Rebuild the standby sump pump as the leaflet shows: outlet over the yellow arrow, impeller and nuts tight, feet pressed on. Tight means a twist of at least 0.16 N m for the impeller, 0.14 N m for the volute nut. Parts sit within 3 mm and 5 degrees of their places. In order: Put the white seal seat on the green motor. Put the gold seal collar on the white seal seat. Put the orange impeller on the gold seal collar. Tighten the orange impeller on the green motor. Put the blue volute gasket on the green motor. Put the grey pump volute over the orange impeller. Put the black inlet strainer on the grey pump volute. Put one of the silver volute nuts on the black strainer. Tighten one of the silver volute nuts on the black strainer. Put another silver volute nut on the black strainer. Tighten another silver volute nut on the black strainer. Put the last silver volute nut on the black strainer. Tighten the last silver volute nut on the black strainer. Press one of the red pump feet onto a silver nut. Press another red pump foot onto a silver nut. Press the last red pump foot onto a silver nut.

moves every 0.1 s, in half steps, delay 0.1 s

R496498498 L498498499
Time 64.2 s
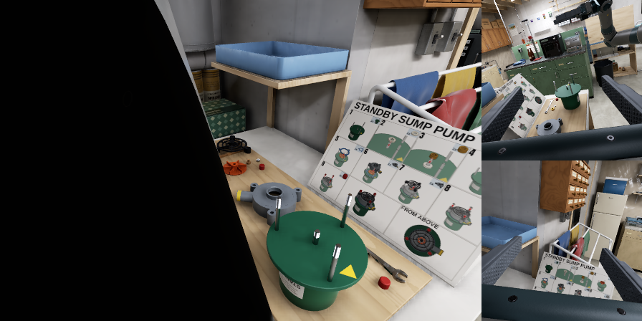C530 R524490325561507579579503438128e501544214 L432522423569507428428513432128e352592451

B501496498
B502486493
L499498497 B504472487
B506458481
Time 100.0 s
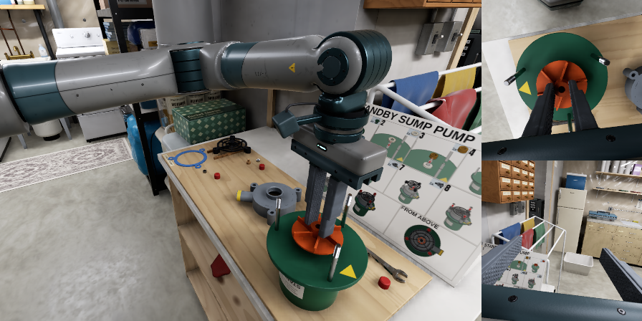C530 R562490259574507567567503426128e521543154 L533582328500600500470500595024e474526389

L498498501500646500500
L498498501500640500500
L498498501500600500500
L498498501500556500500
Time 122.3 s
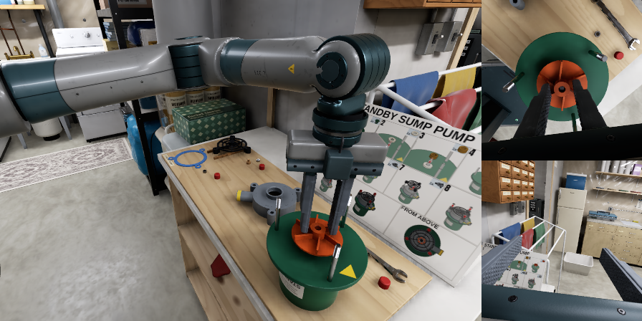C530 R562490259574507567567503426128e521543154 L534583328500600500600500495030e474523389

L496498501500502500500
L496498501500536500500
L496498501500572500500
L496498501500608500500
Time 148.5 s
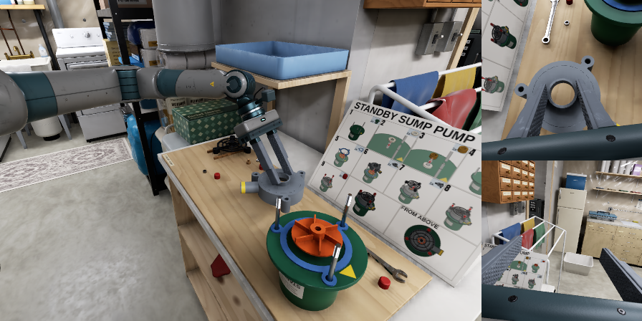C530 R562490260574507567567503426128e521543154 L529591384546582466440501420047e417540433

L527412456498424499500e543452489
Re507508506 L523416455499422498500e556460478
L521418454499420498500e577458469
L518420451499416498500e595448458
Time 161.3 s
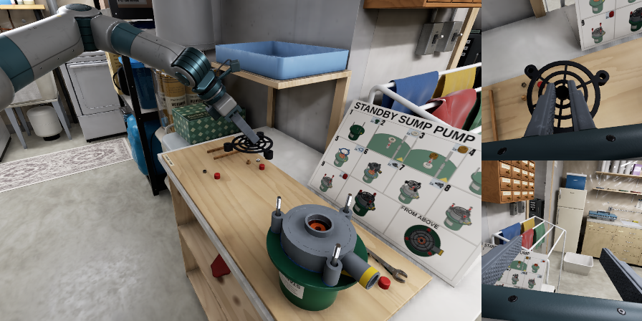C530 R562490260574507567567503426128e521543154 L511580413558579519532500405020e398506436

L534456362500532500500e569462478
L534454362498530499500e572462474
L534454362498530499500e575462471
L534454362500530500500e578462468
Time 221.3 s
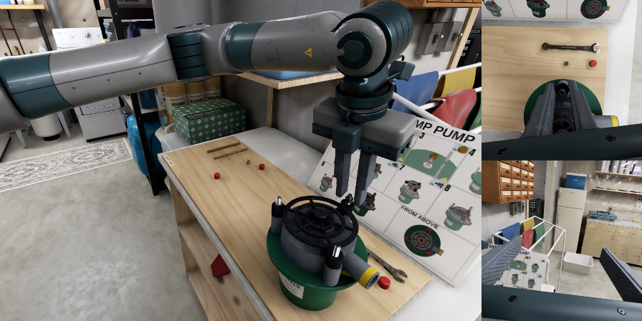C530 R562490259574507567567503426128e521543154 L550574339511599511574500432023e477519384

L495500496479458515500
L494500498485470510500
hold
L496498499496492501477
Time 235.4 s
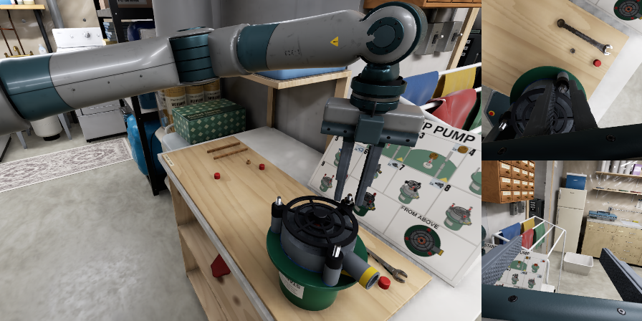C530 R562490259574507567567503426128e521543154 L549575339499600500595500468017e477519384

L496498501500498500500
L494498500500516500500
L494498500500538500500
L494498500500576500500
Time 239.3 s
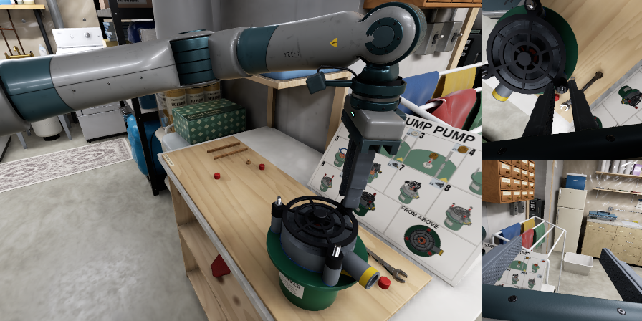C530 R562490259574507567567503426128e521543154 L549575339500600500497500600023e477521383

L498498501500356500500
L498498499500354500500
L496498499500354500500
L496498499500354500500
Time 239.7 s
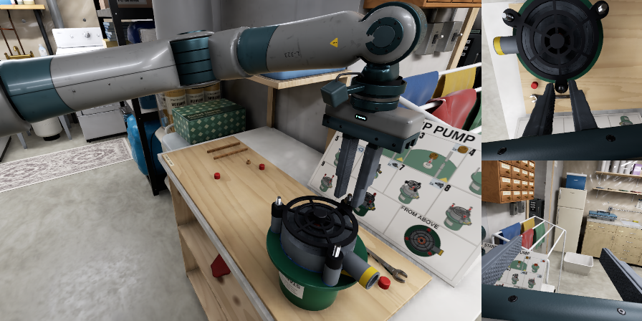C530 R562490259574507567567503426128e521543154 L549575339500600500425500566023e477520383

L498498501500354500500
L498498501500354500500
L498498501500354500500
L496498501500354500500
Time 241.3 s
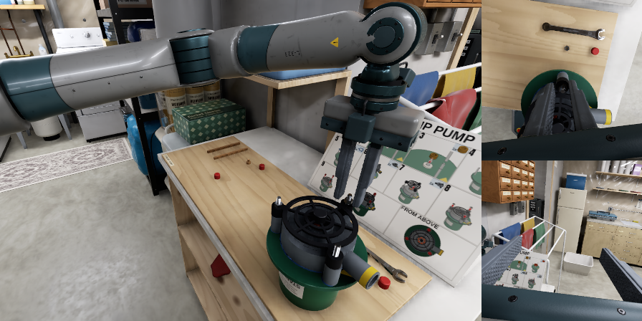C530 R562490259574507567567503426128e521543154 L549575339499600500586500449023e477520383

L496498501502362501500
L498498501502400501500
L498498501500444500477
hold
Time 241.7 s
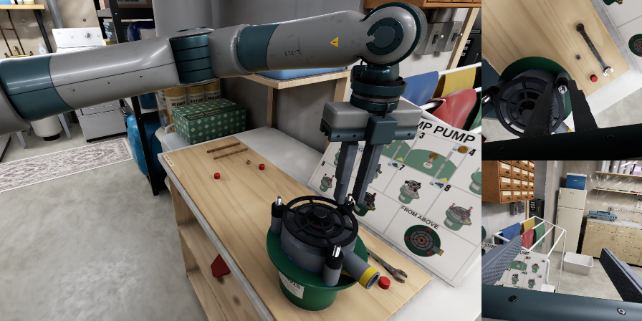C530 R562490259574507567567503426128e521543154 L549575339499600500599501517021e477519383

L494498500500500500500
L494498500500528500500
L494498500500560500500
L494498500500596500500
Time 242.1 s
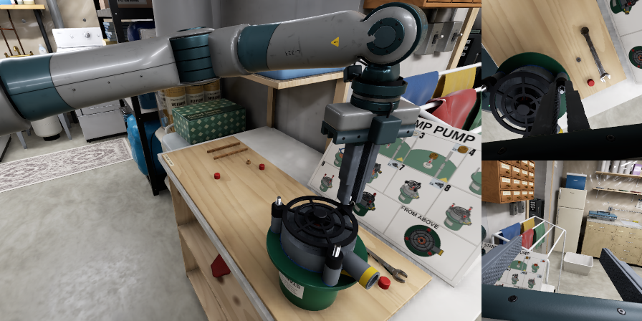C530 R563490259574507567567503426128e521543154 L549575339500600500599500515012e477519383

L494498500500622500500
L494498500500640500500
L494498500500646500500
L494498500500648500500
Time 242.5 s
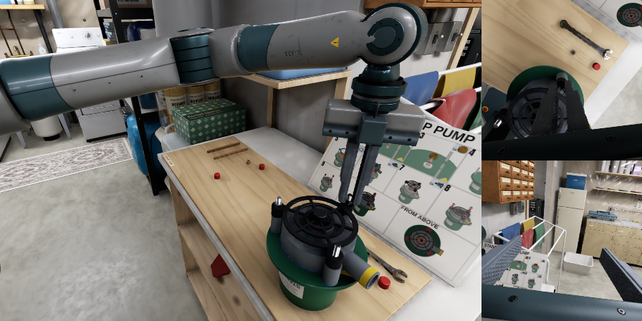C530 R563490259574507567567503426128e521543154 L549575339500600500587500450012e477519384

L494498500499648502500
L494498500499648502500
L494498500499648502500
L494498500499648502500
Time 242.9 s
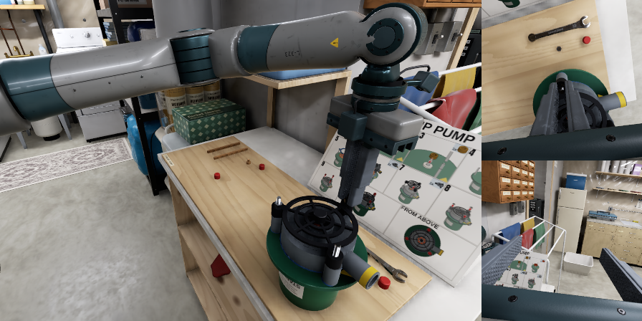C530 R562490259574507567567503426128e521543154 L549575338500600500521500402012e477520383

L493498502499648502500
L493498502499648502500
L493498502499648502500
L493498502499648502500
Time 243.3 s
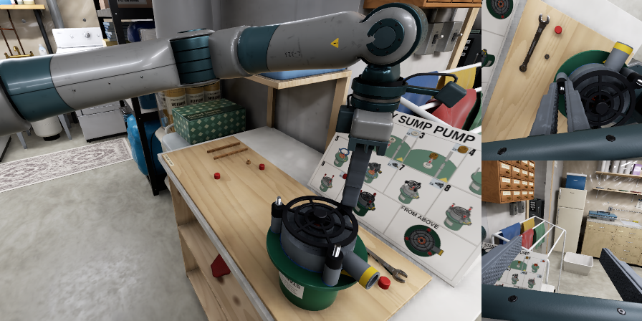C530 R562490259574507567567503426128e521543154 L549575338500600500442500418012e477520383

L493498502500648500500
L495498503500648500500
L495498503500648500500
L495498503500648500500
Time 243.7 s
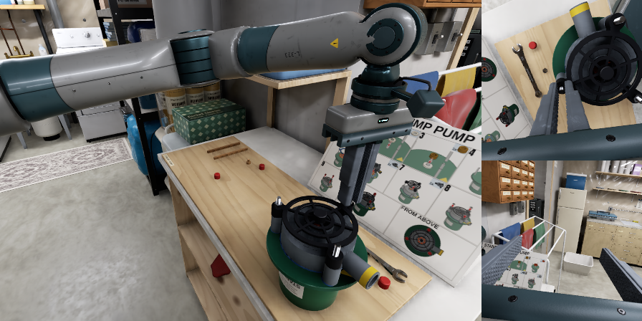C530 R562490259574507567567503426128e521543154 L549575338500600500401500488012e477520383

L495498503500648500500
L495498503500648500500
L495498503500646500500
L495498503500646500500
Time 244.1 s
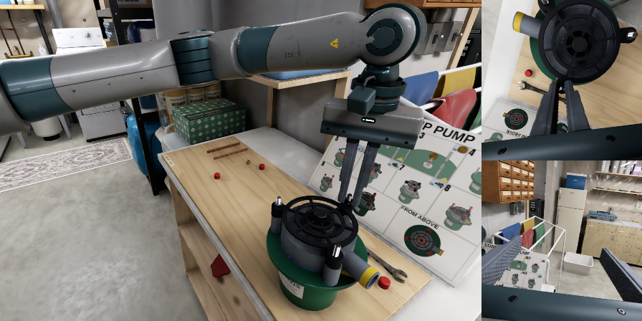C530 R562490259574507567567503426128e521543154 L549575338500600500424500566012e477520384

L495498503500646500500
L496498501500646500500
L496498501500638500500
L496498501500600500500
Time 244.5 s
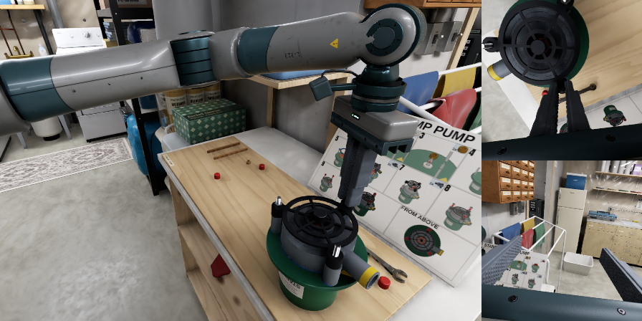C530 R562490259574507567567503426128e521543154 L549575338500600500497500600012e477521383

hold
L496498501500520500500
hold
hold
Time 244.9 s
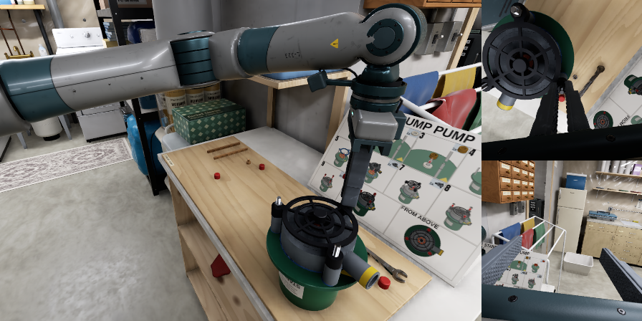C530 R562490260574507567567503426128e521543154 L549575338500600500531500595012e477521383

hold
L496498501500472500511
L496496501500440500500
L496496501500402500500
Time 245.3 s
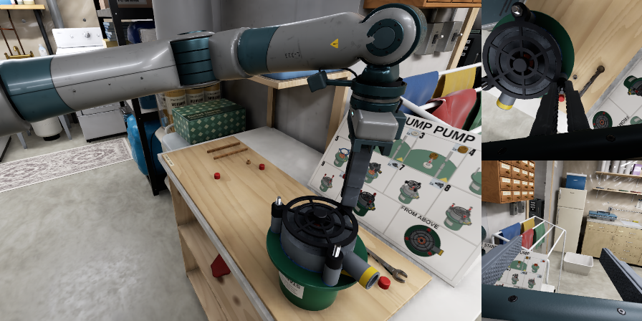C530 R562490259574507567567503426128e521543154 L549575338500600500519500598012e477521383

L496496501500378500500
L496496501502364501500e502506494
L498498501502356501500
L498498499500354500500
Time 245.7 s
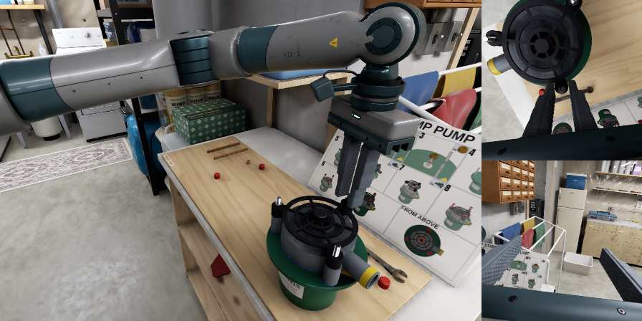C530 R562490260574507567567503426128e521543154 L549575339499600500449500586023e477521383

L500498500500354500500
L498498499501354498500
L498498501500354500500
L496498501500354500500
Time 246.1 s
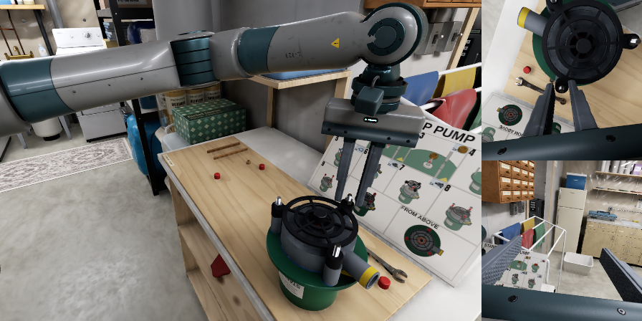C530 R562490259574507567567503426128e521543154 L549575338500600500402499520023e477521383

L498498501500354500500
L498498501501356498500
L498498501501356498500
L496498501500354500500
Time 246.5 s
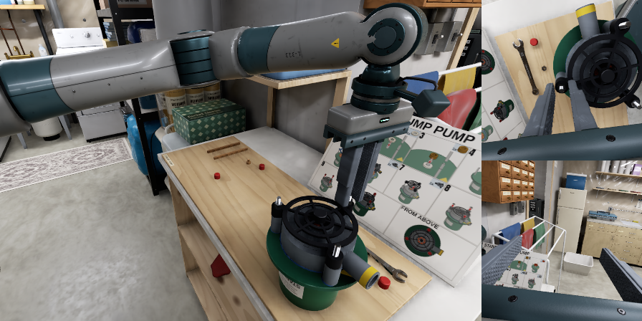C530 R562490259574507567567503426128e521543154 L549575339500600500419500442023e477520383

L496498501500354500500
L496498501500354500500
L496498499500354500500
L496498501500354500500
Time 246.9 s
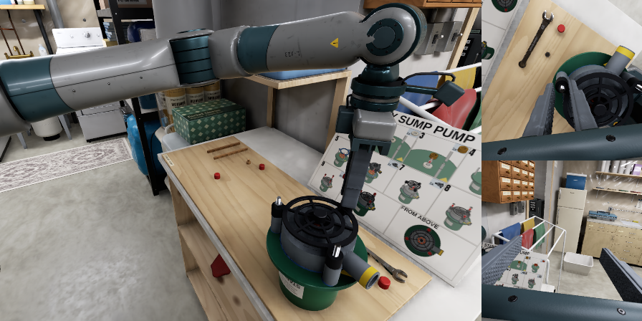C530 R562490259574507567567503426128e521543154 L549575339500600500489500401023e477520383

L496498501500354500500e503508497
L498498501502354501500
L498498499502354501500
L496498499502354501500
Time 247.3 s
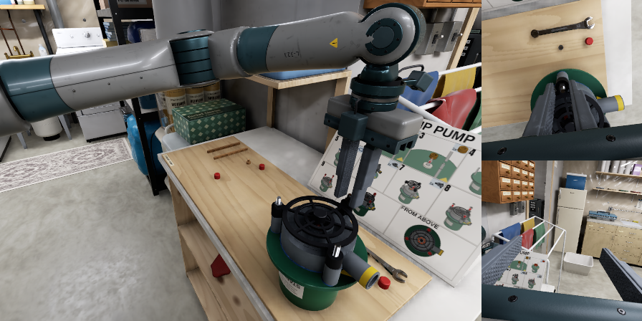C530 R562490260574507567567503426128e521543154 L549575339499600500566500425023e477520383

L496498499500356500500
L496498501501356498500
L496498501500362500500
L496500501500400500500
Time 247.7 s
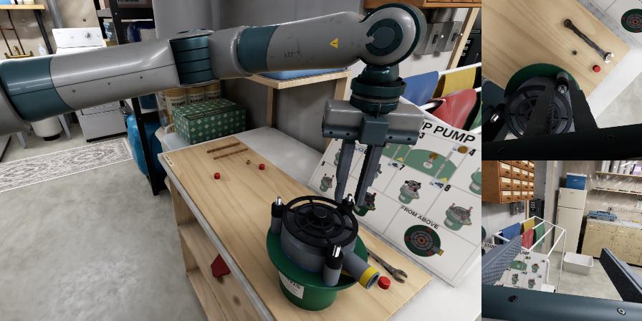C530 R562490260574507567567503426128e521543154 L549575339500600500600500497023e477520384

L498500501500444500477
hold
L496498501500500500500
L494498500500530500500
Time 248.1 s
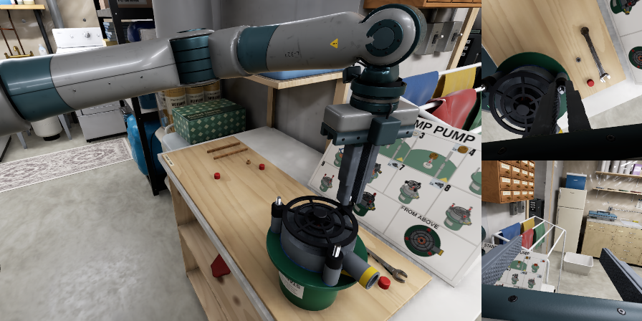C530 R563490259574507567567503426128e521543154 L549575339500600500598500521013e477520384

L494498500500562500500
L494498500500598500500
L494498500500624500500
L494498500500638500500
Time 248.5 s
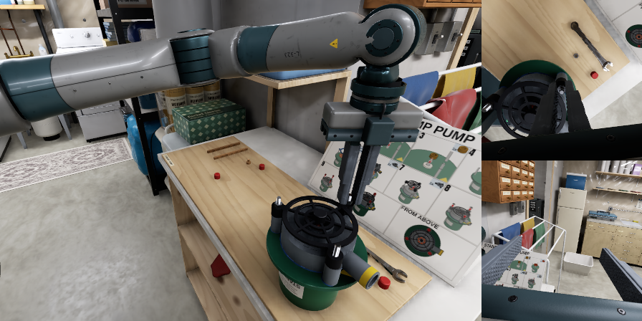C530 R563490259574507567567503426128e521543154 L549575339500600500597500477013e477520384

L494498500499646502500
L494498500499648502500
L494498500499648502500
L494498500500648500500
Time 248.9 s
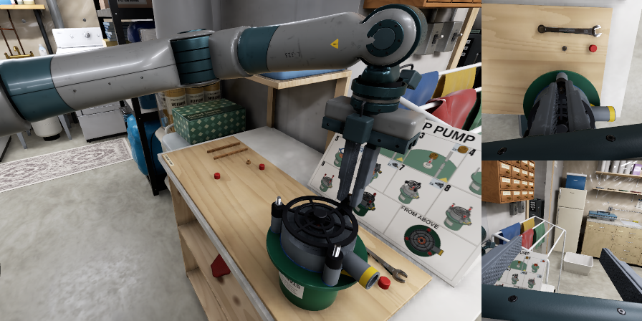C530 R562490259574507567567503426128e521543154 L549575339500600500549500413013e477520383

L494498500500648500500
L498498501500648500500
L498498501500646500500
L496498501500646500500
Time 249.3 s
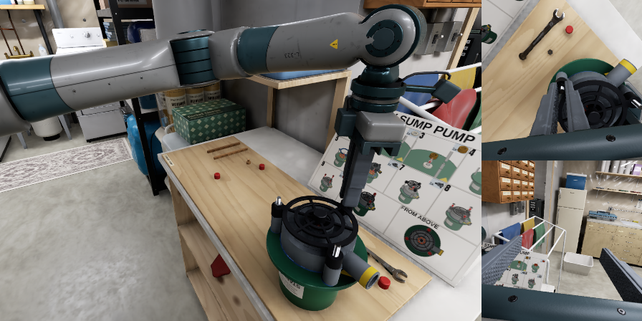C530 R562490259574507567567503426128e521543154 L549576339500600500468500405012e477520383

L496498501500646500500
L496498501500646500500
L496498501499646502500
L496498501499646502500
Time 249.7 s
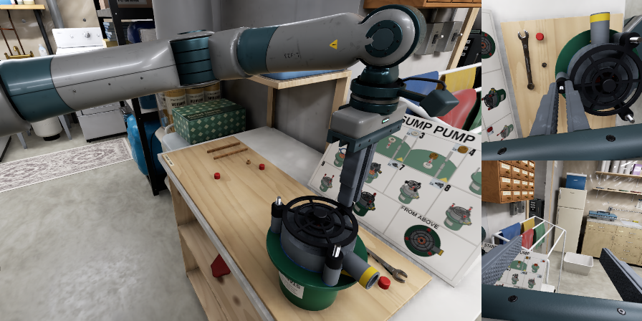C530 R562490260574507567567503426128e521543154 L549576339500600500409500459012e477520384

L496498499499646502500
L496498499499646502500
L494498498499646502500
L494498498500646500500
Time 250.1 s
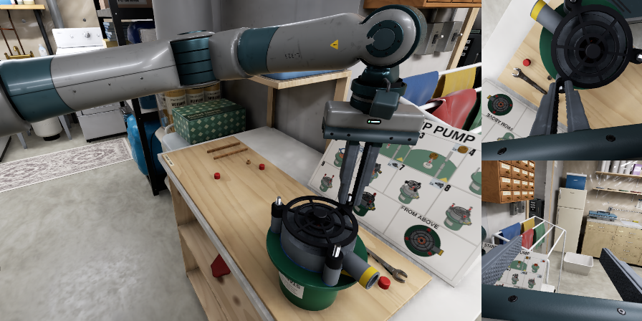C530 R562490260574507567567503426128e521543154 L549576339500600500408500540012e477521383

L494498500500646500500
L494498500500646500500
L494498500499638502500
L494498500499600502500
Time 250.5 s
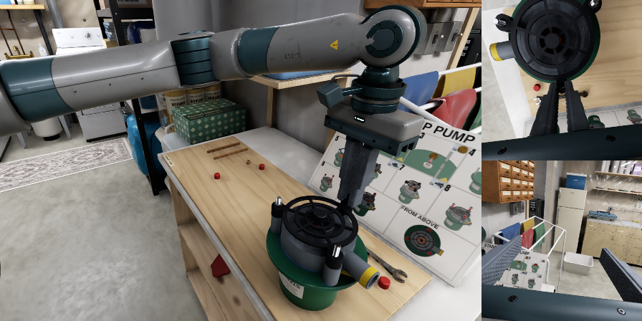C530 R563490259574507567567503426128e521543154 L549576339500600500467500595012e477521384

hold
hold
hold
hold
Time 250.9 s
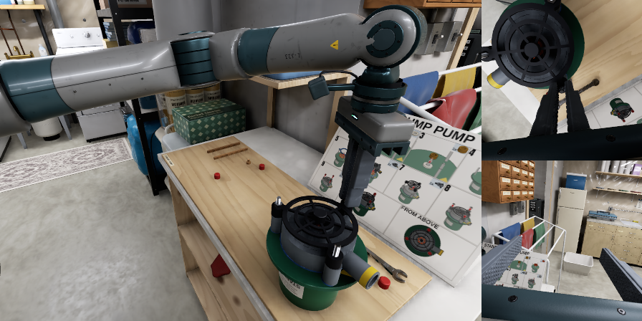C530 R563490259574507567567503426128e521543154 L549576338500600500491500600012e477521383

hold
L496498501500500500500
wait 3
L494496500500496500511
L494496500500488500500
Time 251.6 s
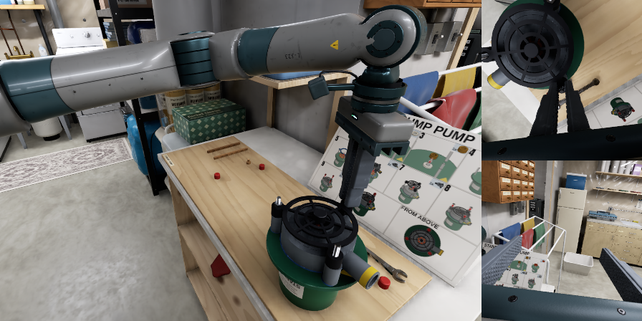C530 R562490259574507567567503426128e521543154 L549576338500600500491500600023e477521383

L494496500500448500500
L496496501500406500500
L498498501500372500500
L498498501500360500500
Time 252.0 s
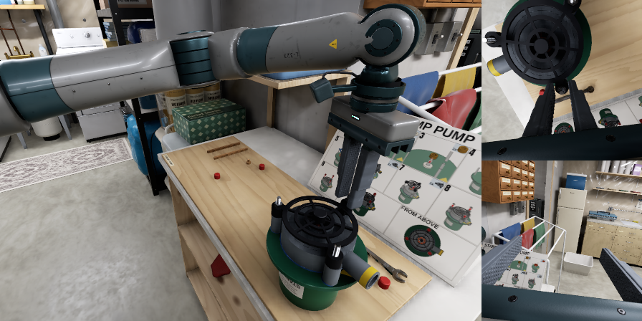C530 R562490259574507567567503426128e521543154 L549575338500600500452500588023e477520384

L498498501500356500500
L498498501500354500500
L498498501500354500500
L498498499500354500500
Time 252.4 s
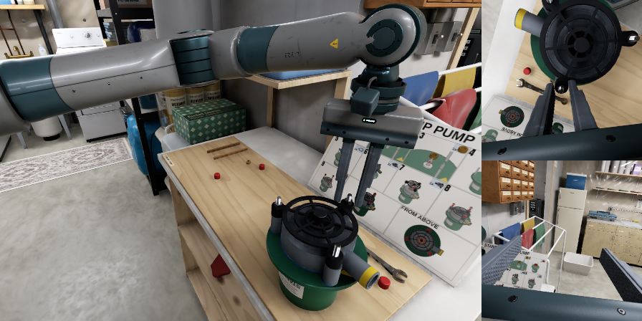C530 R562490259574507567567503426128e521543154 L549575339500600500403499524023e477520383

L496498499500354500500
L496500501500362500500
L496500501500400500500
L498500501501444498477
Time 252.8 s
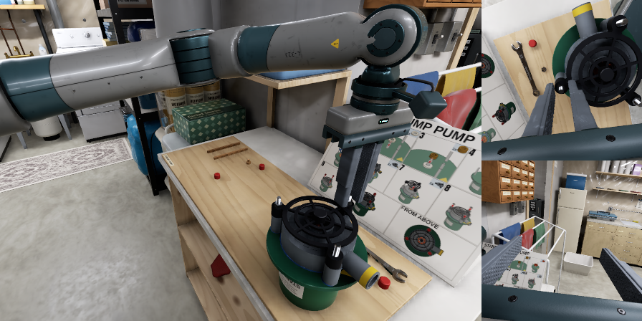C530 R562490259574507567567503426128e521543154 L549576339499600500414499449023e477520383

hold
L498498501501502498500
L496498499500540500500
L496498499500572500500
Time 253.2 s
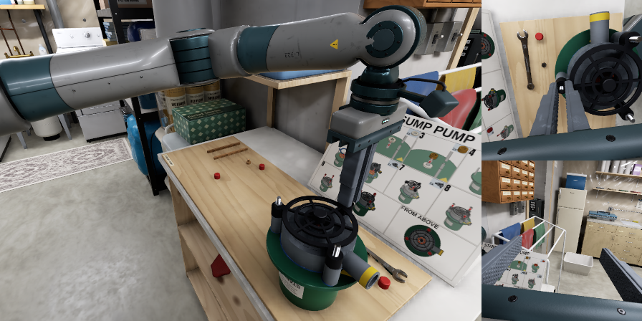C530 R562490259574507567567503426128e521543154 L549576339500600500416500446012e477520383

L496498499500568500500
L496498499500542500500
hold
hold
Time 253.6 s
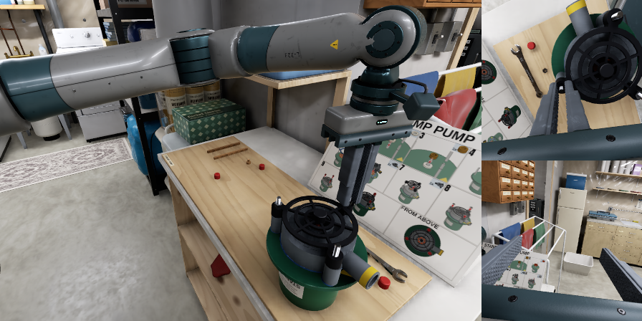C530 R562490260574507567567503426128e521543154 L549576339500600500404500473012e477520383

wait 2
L496498499498506499500
L496498499498514499500
L496498499498532499500
L496498499500546500500
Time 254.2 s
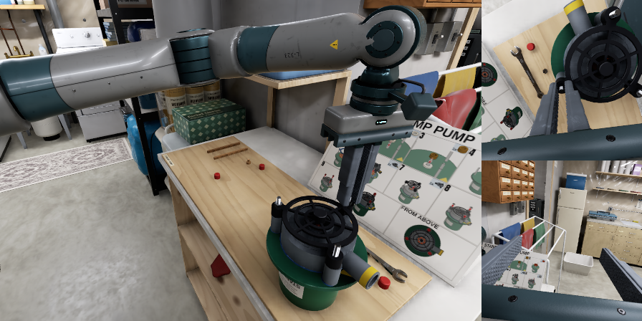C530 R562490260574507567567503426128e521543154 L549576339500600500402500478012e477520383

L496498499500552500500
L496498499500550500500
L496498499499540502500
L494498498499532502500
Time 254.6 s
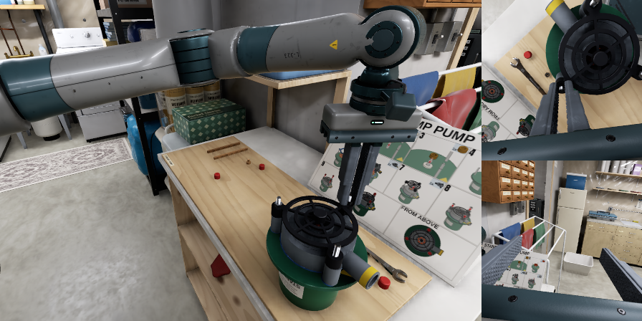C530 R562490260574507567567503426128e521543154 L549576339500600500400500506012e477520383

hold
hold
hold
hold
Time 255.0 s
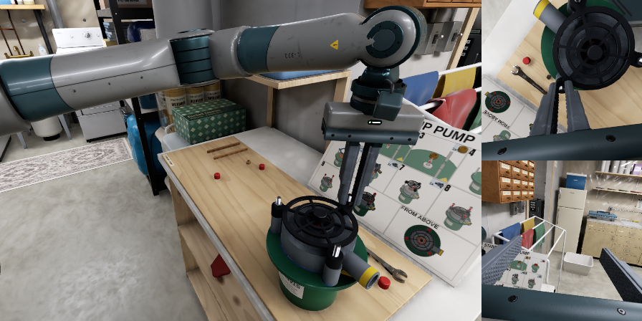C530 R563490260574507567567503426128e521543154 L549576339500600500401500516012e477520383

L494498498500506500500
L494498498500516500500
L494498498500532500500
L494498498498548501500
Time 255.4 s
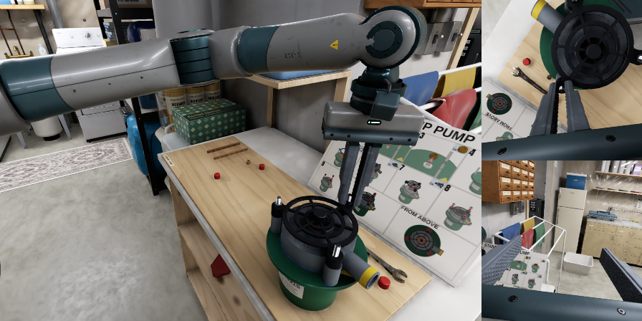C530 R563490260574507567567503426128e521543154 L549576339500600501403500523012e477520383

L494498498498554501500
L494498498499550502500
L494498498499540502500
L494498498500532500500
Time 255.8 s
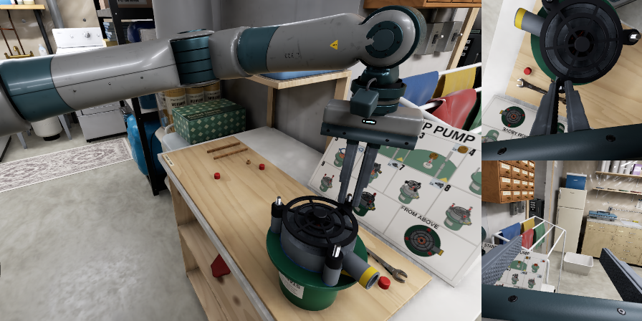C530 R562490260574507567567503426128e521543154 L549576339500600500413500549012e477520384

hold
hold
L494498500499504502500
hold
